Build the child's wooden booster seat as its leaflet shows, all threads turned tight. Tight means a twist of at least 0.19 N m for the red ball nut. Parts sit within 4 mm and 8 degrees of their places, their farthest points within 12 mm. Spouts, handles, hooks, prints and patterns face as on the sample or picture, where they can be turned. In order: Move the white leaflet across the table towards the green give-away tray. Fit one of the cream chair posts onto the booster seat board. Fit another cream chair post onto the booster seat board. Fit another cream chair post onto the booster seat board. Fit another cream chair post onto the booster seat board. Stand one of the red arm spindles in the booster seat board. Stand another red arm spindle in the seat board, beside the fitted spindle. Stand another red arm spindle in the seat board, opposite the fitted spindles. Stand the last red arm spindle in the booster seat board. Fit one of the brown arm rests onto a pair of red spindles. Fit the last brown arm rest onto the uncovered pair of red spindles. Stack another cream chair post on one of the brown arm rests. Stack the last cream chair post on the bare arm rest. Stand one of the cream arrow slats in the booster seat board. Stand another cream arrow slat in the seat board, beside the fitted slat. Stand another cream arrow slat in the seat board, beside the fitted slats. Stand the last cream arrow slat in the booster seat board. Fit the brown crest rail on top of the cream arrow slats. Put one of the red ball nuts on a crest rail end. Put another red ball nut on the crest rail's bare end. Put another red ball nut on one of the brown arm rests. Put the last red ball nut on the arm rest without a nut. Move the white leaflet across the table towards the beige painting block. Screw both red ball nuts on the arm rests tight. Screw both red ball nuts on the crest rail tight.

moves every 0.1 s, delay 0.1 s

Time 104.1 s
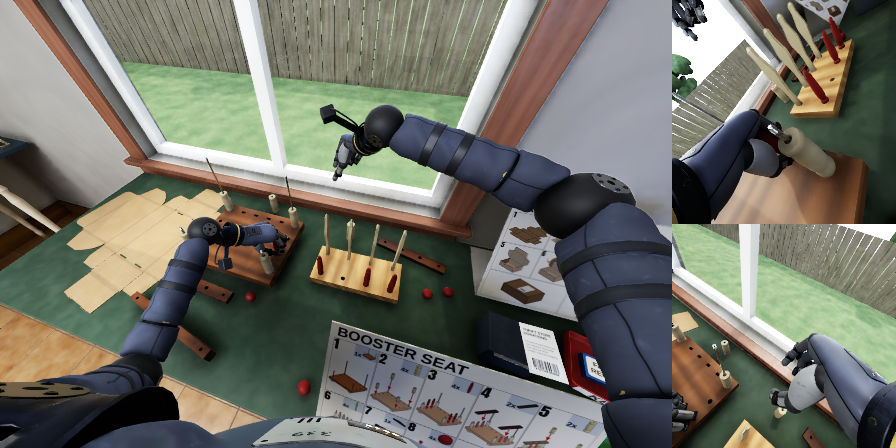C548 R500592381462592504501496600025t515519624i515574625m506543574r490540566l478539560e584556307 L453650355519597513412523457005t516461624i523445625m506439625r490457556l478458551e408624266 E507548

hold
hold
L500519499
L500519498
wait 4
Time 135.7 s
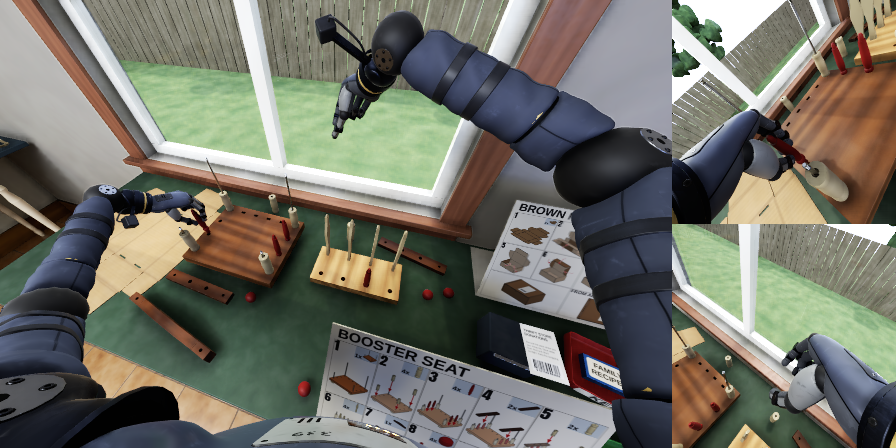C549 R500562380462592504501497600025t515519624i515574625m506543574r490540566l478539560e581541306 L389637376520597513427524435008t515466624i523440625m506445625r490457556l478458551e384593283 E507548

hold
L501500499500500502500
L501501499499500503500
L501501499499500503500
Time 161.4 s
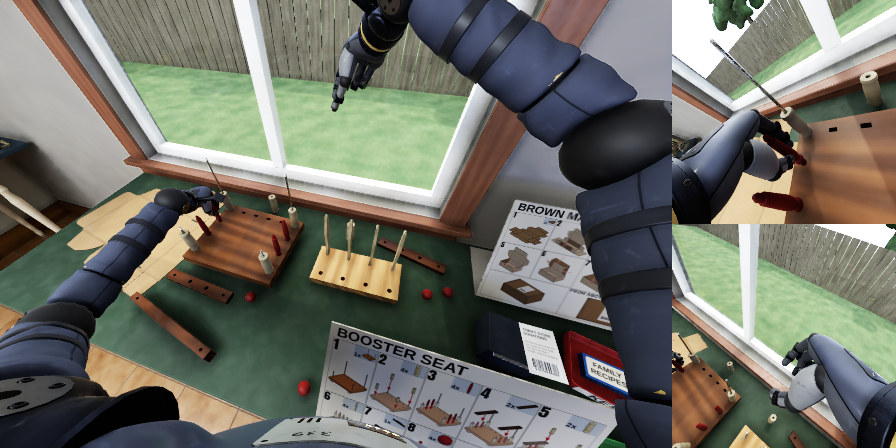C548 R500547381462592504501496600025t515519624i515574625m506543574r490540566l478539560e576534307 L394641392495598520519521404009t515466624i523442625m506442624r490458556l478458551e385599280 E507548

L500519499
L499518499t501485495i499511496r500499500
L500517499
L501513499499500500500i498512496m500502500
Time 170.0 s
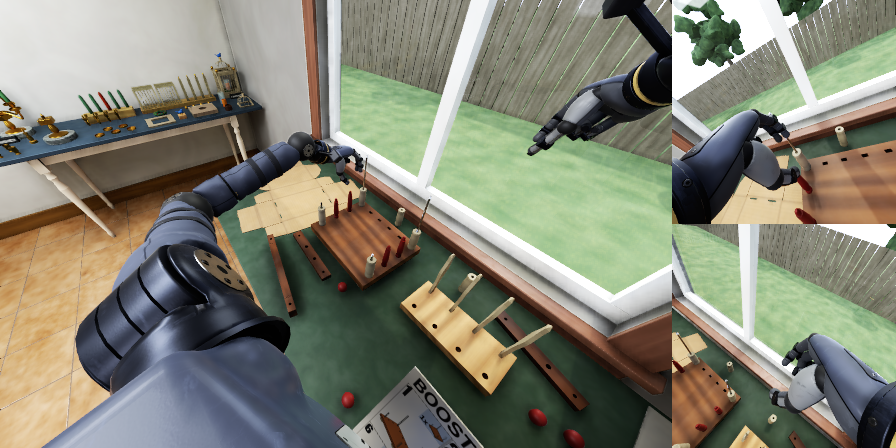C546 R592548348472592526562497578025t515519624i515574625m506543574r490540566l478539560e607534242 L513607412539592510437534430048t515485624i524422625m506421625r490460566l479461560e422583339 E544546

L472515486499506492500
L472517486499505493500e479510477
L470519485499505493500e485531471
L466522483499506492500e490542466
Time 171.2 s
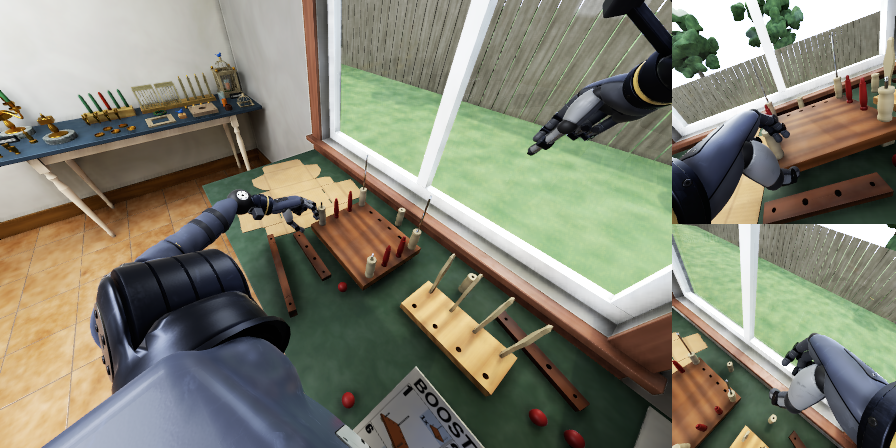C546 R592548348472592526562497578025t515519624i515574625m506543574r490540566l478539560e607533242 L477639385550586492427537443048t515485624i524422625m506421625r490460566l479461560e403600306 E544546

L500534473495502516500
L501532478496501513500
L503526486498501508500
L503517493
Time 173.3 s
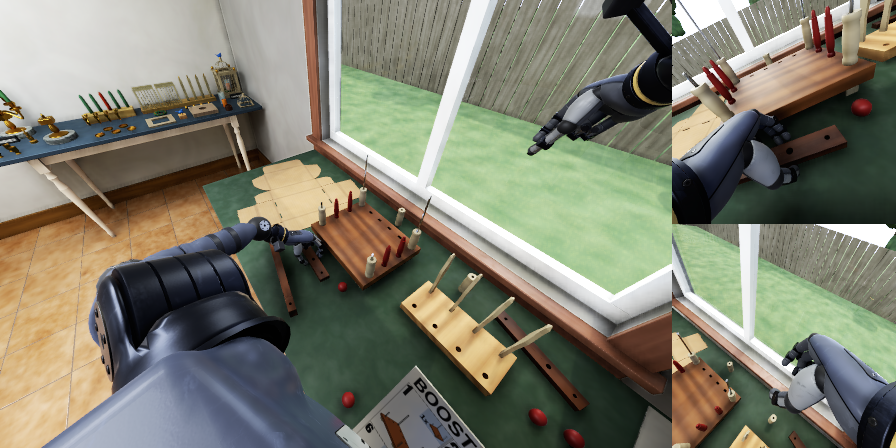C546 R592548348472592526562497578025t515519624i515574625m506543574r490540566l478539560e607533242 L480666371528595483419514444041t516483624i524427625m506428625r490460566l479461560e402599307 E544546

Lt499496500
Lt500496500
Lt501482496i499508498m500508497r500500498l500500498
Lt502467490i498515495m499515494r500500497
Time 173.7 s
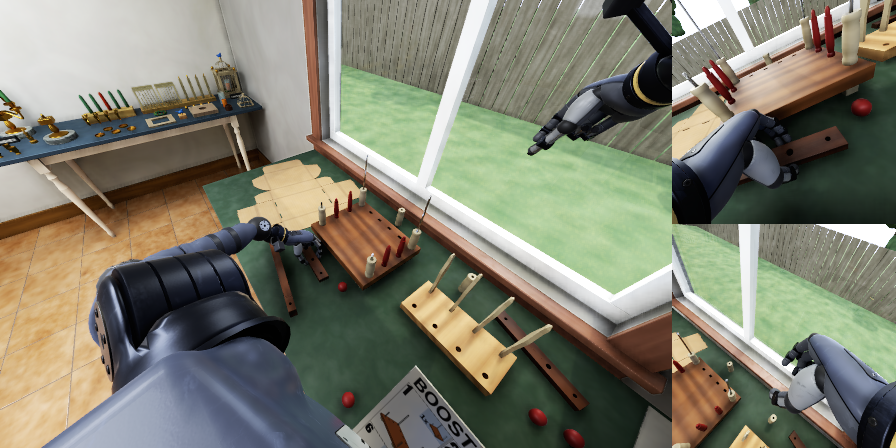C546 R592548348472592526562497578025t515519624i515574625m506543574r490540566l478539560e607534242 L480666371528595483419514444035t516481624i524431625m506431625r490460566l479461560e402599307 E544546

Lt503460485i498519494m499519492l501500497
Lt503464487i498518494m499518493r500500497
Lt502466489i498517495r500500497l501499498
Lt502471491i498514496m499514495l501499498
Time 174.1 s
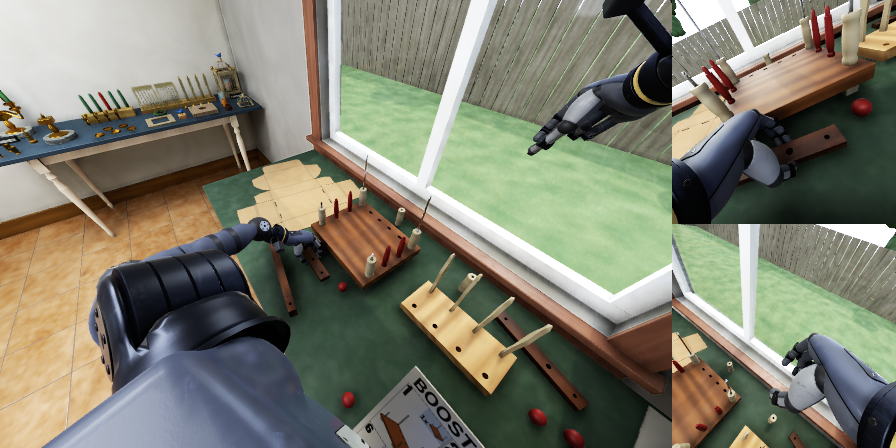C546 R592548348472592526562497578025t515519624i515574625m506543574r490540566l478539560e607533242 L480666371528595483419514444030t516477624i524433625m506432625r490460562l479461556e402599307 E544546

Lt501478494i499511497m499511496r500500497l500500498
Lt500484496i499508498m500508497l500500498
L500500499t499491498i500505499m500505498r500499497l500500498
L500492499t499494499i500503499m500504499l500499498e495492501
L500480500500498500500t499495499m500504499l500499498e490484502
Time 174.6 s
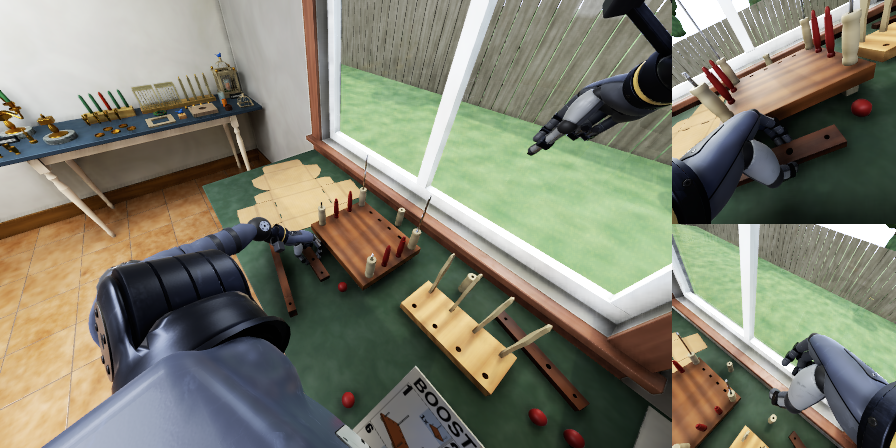C546 R592548348472592526562497578025t515519624i515574625m506543574r490540566l478539560e607533242 L480666371528595483419514444031t516478624i524433625m506431625r491459558l479460553e401598307 E544546

L499465500500494500500t500493499i499503500r499499499e484475500
L499455499500489500500t500489498i499504499m500506498l500499499e480467498
L501451501500485500500t501484497i499507499m500508498r499498499
L505451504500483499500t501482496i499508498m499509497e488480494
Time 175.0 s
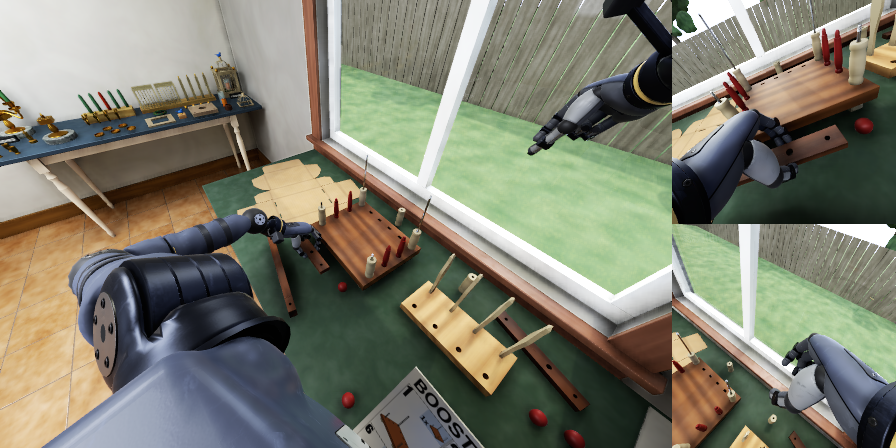C546 R592548348472592526562497578025t515519624i515574625m506543574r490540566l478539560e607533242 L479650371530595487426514434032t515479624i523433625m507432625r490458557l478459552e394585306 E544546

L510453511500482499500t501481496i499508498e498500495
L513456519499481500500t501482496m499510497e505506505
L516459524499481500500t501485497m500509497
L518460527500482500500t501486498i500507499m500507498
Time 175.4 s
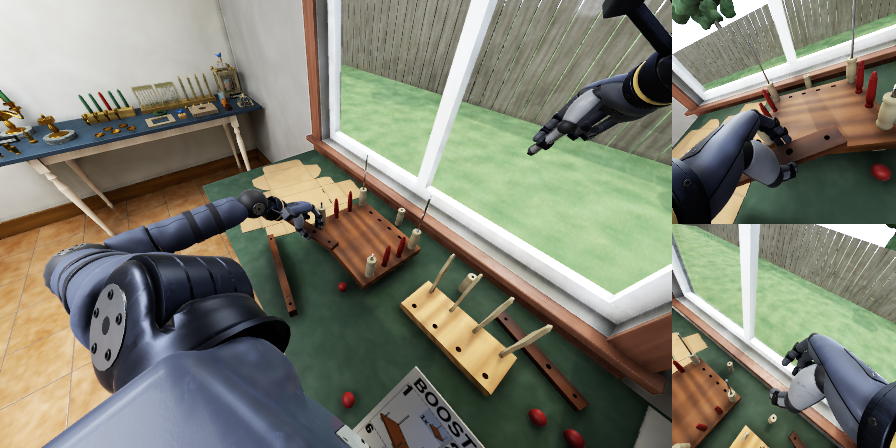C546 R591548348472592526562497578025t515519624i515574625m506543574r490540566l478539560e607533242 L483632376532594495444515418031t515478624i523433625m506432625r490457556l478458551e394585306 E544546

L518460527500482500500t501488498i500506499
L518460527499481500500t501489498i500505499m500506498
L519461526499481500500t500492498i499503499m500505498
L519460527500482500500t500494499m500504499e516447541
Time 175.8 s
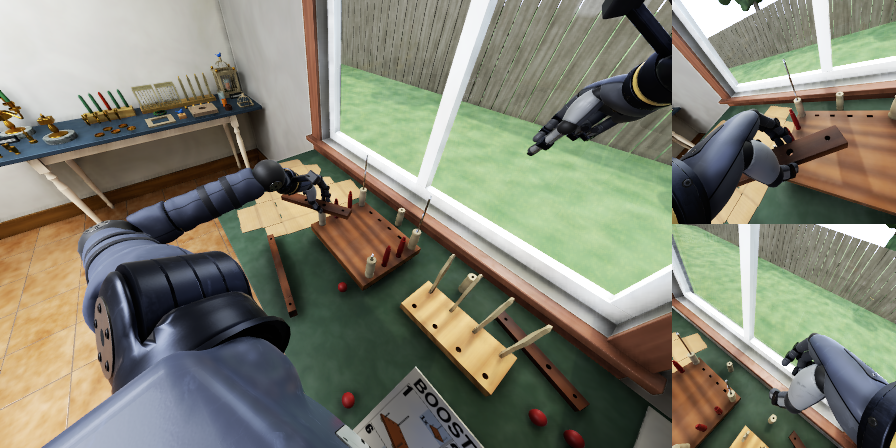C546 R592548348472592526562497578025t515519624i515574625m506543574r490540566l478539560e607534242 L492612390532595504472514405031t515479625i524433625m506432626r490457556l478458551e402577324 E544546

L519460527500482500500t500495499i500502500m500503499r500501502l501501501e519422540
L518460527500481500500t500493499l501501502e528408534
L518459527500481500500t500492499m500504499r500501502
L520460526500481500500i499503499
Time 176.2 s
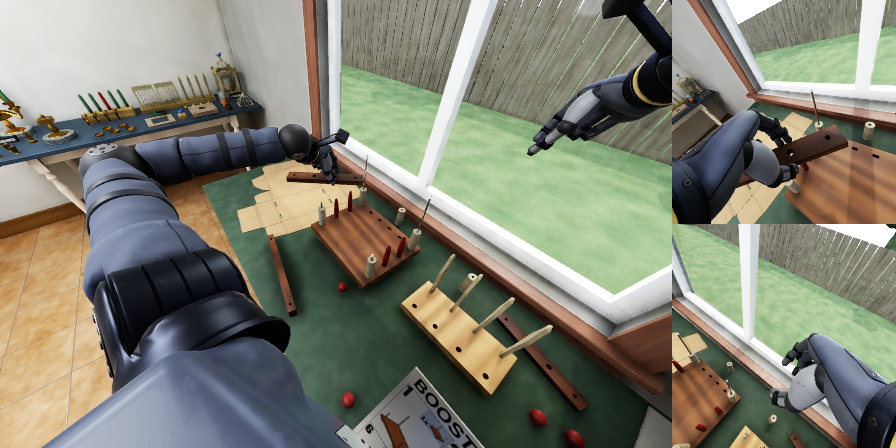C546 R592548348472592526562497578025t515519624i515574625m506543574r490540566l478539560e607533242 L499597401530595512496514401032t515480624i524433626m506432626r490458558l479459552e410550336 E544546

L520459526500481500500t500493499m500504499
L519461527500482500500t501495499i499502499r500500501l500500501
L518468525500482500500i500501500m500503499
L516478521500482500500r500500502l500501502
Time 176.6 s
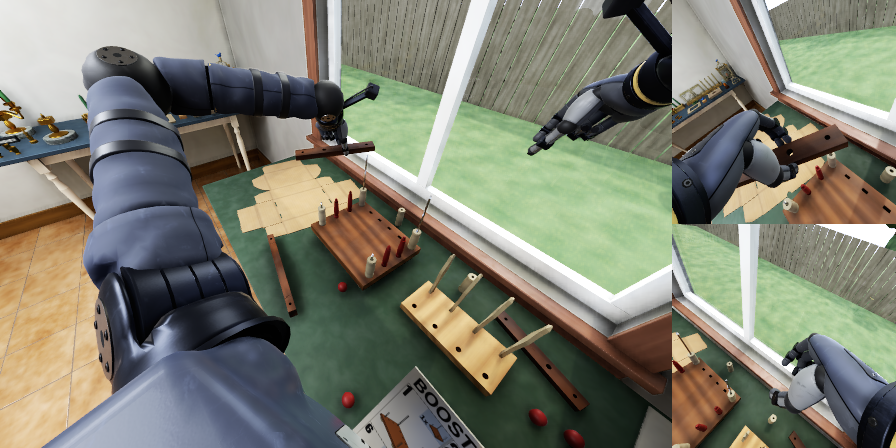C546 R592548348472592526562497578025t515519624i515574625m506543574r490540566l478539560e607533242 L507579413526595520525514404032t515479625i523433625m507432626r490458559l479459553e430523342 E544546

L511499514501482500500t500492499i500503500m500504499
L507521508501482500500t500490499i500505499m499505498r500500499l501500499
L503537504500484500500r500499497
L501542501500487500500t500493499i500503499
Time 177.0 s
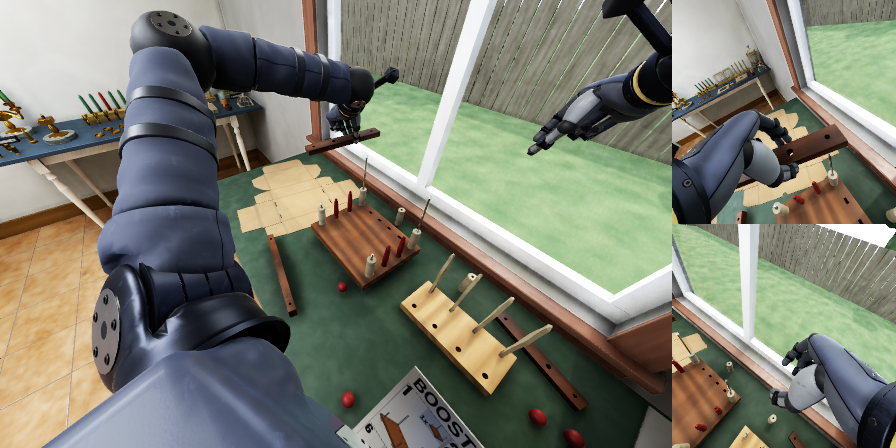C546 R592548348472592526562497578025t515519624i515574625m506543574r490540566l478539560e607533242 L513580420519594527553514416032t516479625i524433626m506432626r490458560l479460554e451518347 E544546

L499534500500492501500t500495499i499502499m500503499r500500499
L500522499500497500500r500500501
L500510499500499500500t500496499i500501500m500502499r500501502l500500501
Lt500494499i500502500m500503499r500501502l500501502
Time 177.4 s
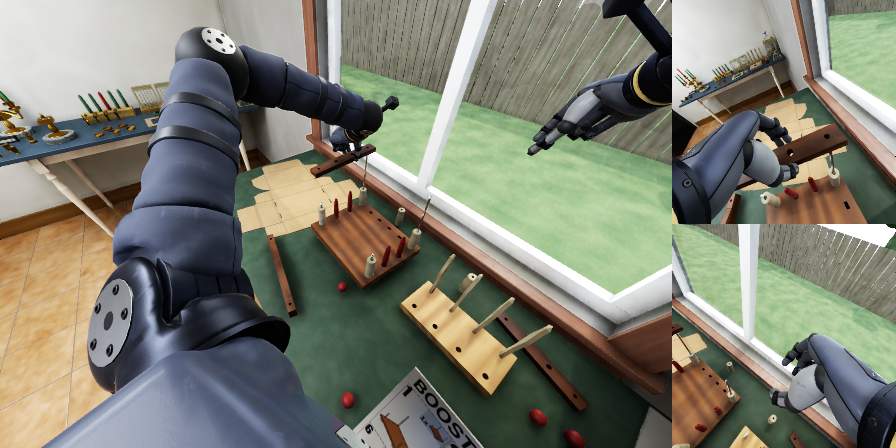C546 R591548348472592526562497578025t515519624i515574625m506543574r490540566l478539560e607533242 L513593420516595529561514422032t516480625i523433625m506432626r490458558l479459553e456521348 E544546

L499499499t500493499
Lt500492499i500503500m500504499l501500500
L500498500r500499499l500499499
L500493500500503500500t500493499i500503499
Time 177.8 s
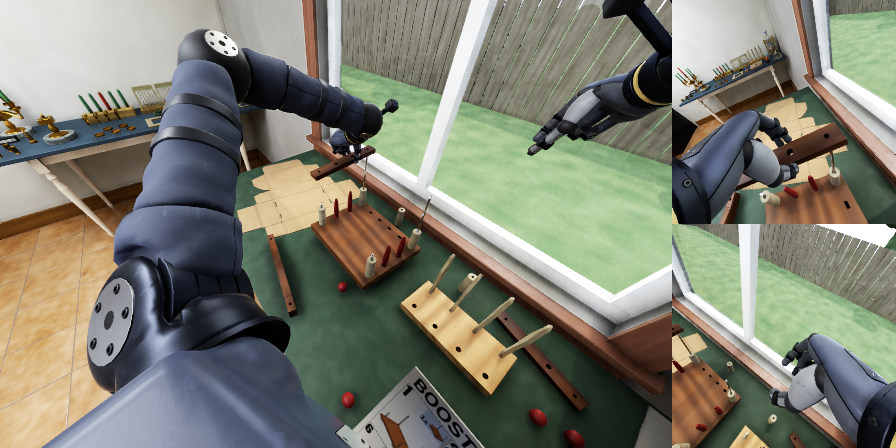C546 R592548348472592526562497578025t515519624i515574625m506543574r490540566l478539560e607533242 L512594420515595529561514422032t516479625i524432626m506432626r490459560l479460555e456521349 E544546

L499487499500507501500t500495499m500503499
L495488497499512502500
L492493495499516502500i499502500r500500501l501500501
L488507493499517502500
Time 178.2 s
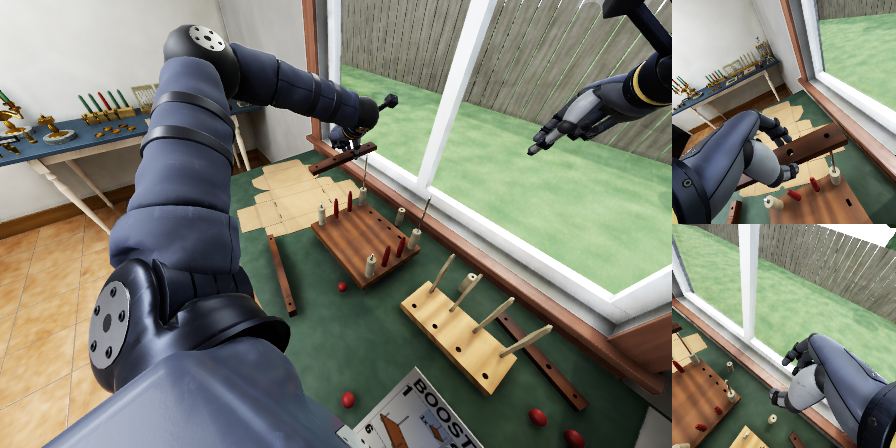C546 R591548348472592526562497578025t515519624i515574625m506543574r490540566l478539560e607533242 L511590420517595526550514414033t516480624i524433625m506432626r490458559l478459554e448520347 E544546

L485521492499518503500t500493499i499503499m500504498
L483532490499518503500t500492499r500500499l500500499
L483537488499518502500
L483538489499518502500t500491499m500505499r500500498l500500498
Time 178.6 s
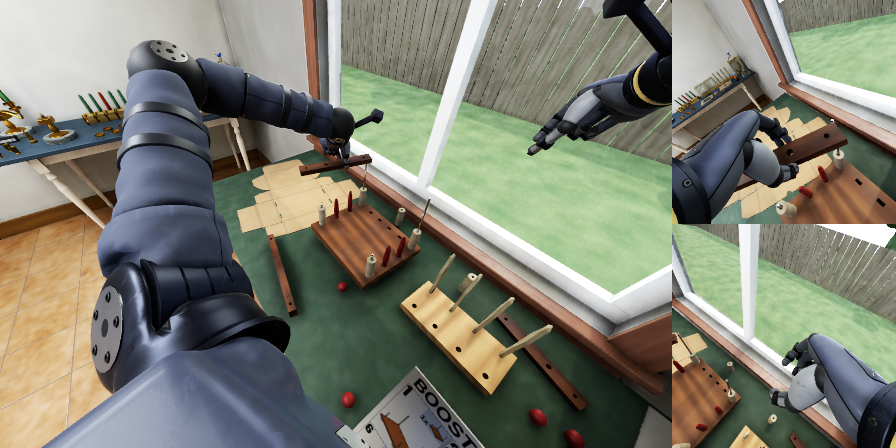C546 R592548348472592526562497578025t515519624i515574625m506543574r490540566l478539560e607533242 L506598416519596520527515405032t516480624i523433625m506432625r490458560l479459555e438525346 E544546

L485538491500518502500t500490498i500504499r499499498
L491539494500516502500r499499498l500499498
L497538498499514502500t500491498
L500531500499509501500m500505498r500500499
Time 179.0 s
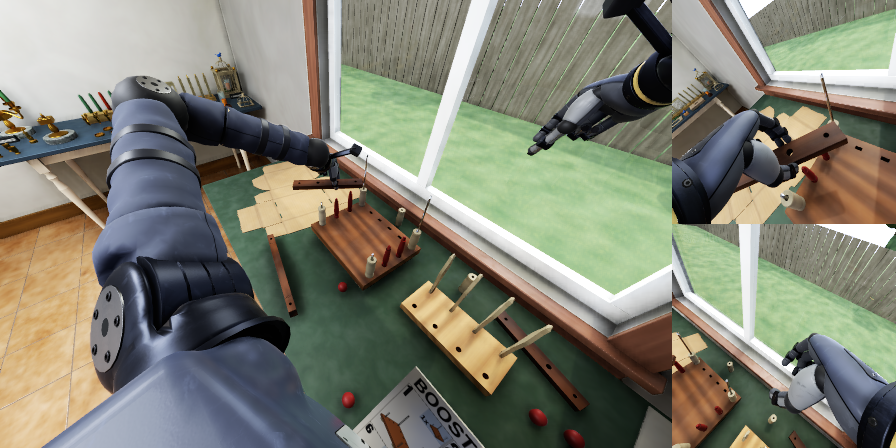C546 R592548348472592526562497578025t515519624i515574625m506543574r490540566l478539560e607533242 L500617412520597513498514401032t516479624i524433625m506432626r490457558l478459552e429536346 E544546

L500521500500504501500
L500510499t500490499r500500499
Lt500492499i500503500
Lt500491499
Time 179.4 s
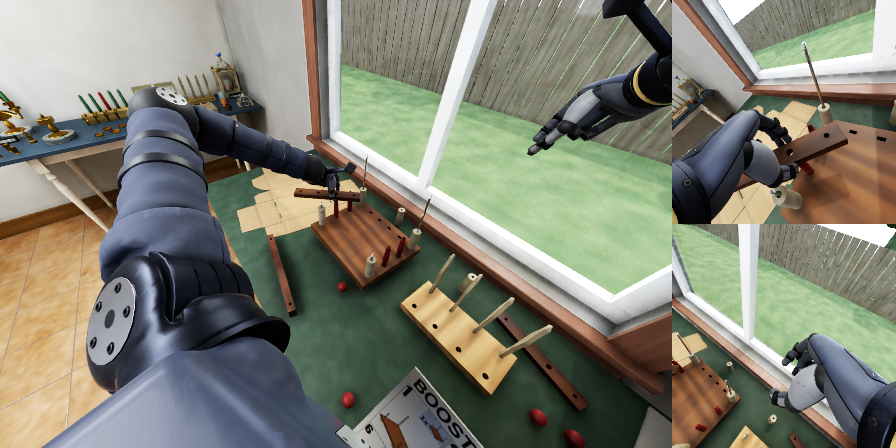C546 R592548348472592526562497578025t515519624i515574625m506543574r490540566l478539560e607533242 L499626412520597512492514401032t515479624i524433625m507432626r490458557l478458552e430538347 E544546

L500499500t500492499
Lt500494499i499502500m500503499r500500501l501501501
L500501501500499501500r500501502l501501502
L500502501500499502500t500495499r500501503
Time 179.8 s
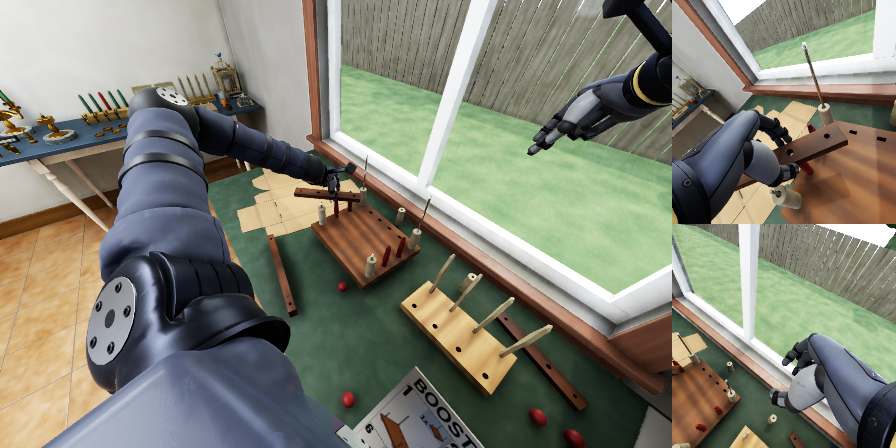C546 R592548348472592526562497578025t515519624i515574625m506543574r490540566l478539560e607533242 L499626412520597512492514401032t515480625i524433626m507432626r490458557l478459552e431538347 E544546

L500505501t500496499i500501499r500501503l500501502
L500507500m500502499l500501502
L500507500t500496499r500501502l500501502
L500506500t500492499i500503500m499504499
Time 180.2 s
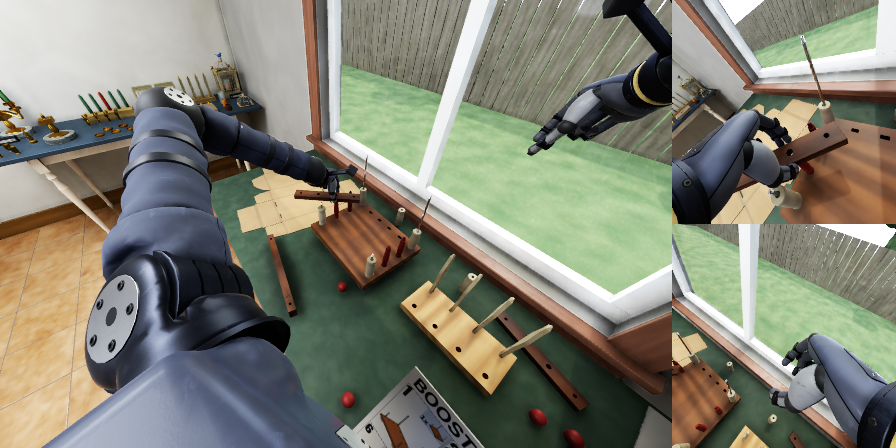C546 R592548348472592526562497578025t515519624i515574625m506543574r490540566l478539560e607533242 L499628413518598512492514401033t515480624i523432625m507432626r490459560l478460555e432539348 E544546

L501505502t501488498i500505499m499505498r500500499l501499500
L501503504t501483497i499507499m499508498r500499498l501499498
Lt502480496i499509498m500510497r500499497
Lt502481496i499508498m500509497l500499498
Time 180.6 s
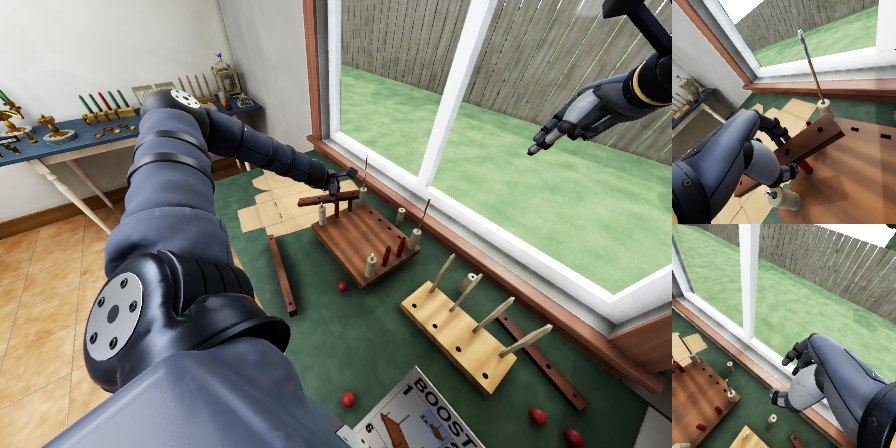C546 R592548348472592526562497578025t515519624i515574625m506543574r490540566l478539560e607534242 L500629414518598512492513401032t515479624i524433625m506432625r490459560l479460555e434539349 E544546

L500501499t501486497i499506498m500507497r500499497l500499498
Lt501488498i499505499m500506498
L500501499t501491498i499504499m500505498l500499498
Lt500492498
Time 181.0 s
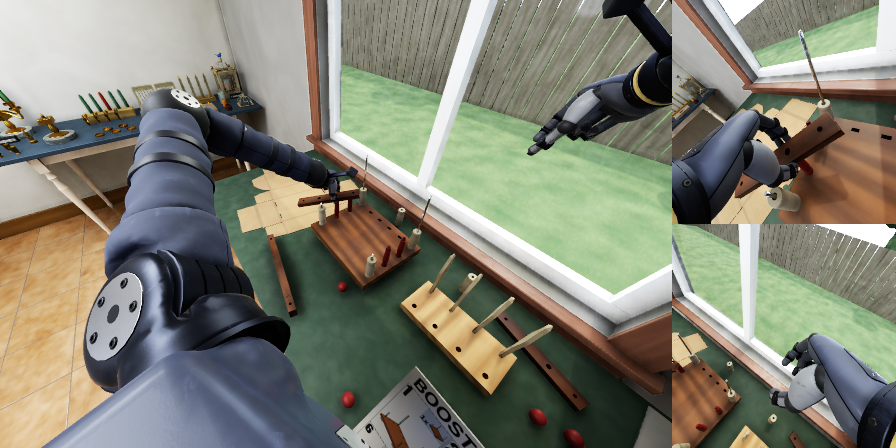C546 R592548348472592526562497578025t515519624i515574625m506543574r490540566l478539560e607534242 L500629414518598512492514401031t516479624i523433625m506432625r490458557l478459552e434539349 E544546

Lt500493499i500504499m500505498
Lt500491499i500505499l500500501
L500499499t501486498i500506499m500507498
L500492499t501484497i499507498m499508497
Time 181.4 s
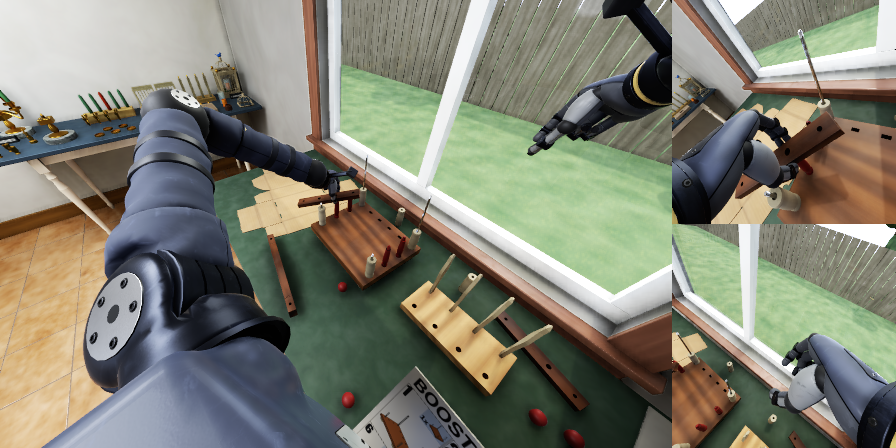C546 R592548348472592526562497578025t515519624i515574625m506543574r490540566l478539560e607533242 L500629413518598512492514401032t516479624i524433625m507432625r490458556l478458551e433539349 E544546

L500484500t500488498i499506499m499506498r500499499l501500499
L501473500500502500500t500491498i499504499m500505498
L499468497500504501500t500494499i500502500m500503499r499500500l501500500
L495469491502509503500t500495499r500501502l500501502
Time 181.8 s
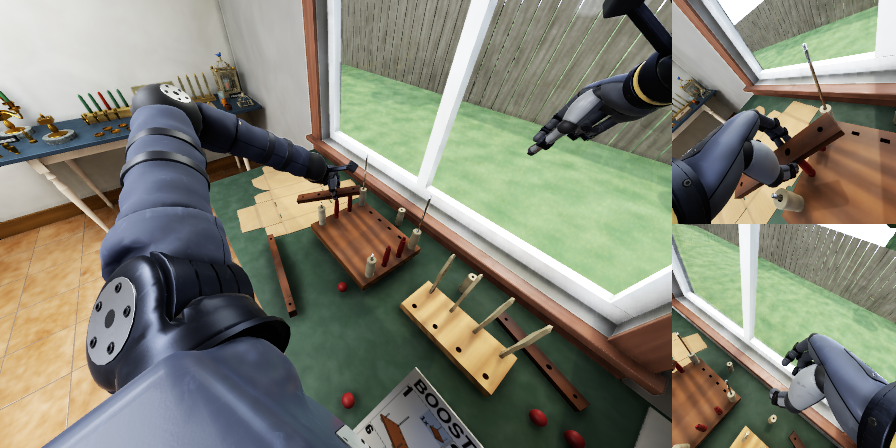C546 R592548348472592526562497578025t515519624i515574625m506543574r490540566l478539560e607533242 L500621413518598512490513401032t516479624i524433625m506432625r490457556l478458551e429535346 E544546

L490476482503513505500r500501503
L486491475502514504500r500501503l501501502
L485505470502512504500t500494499e468513482
L486512467502511504500t500492499e480499485
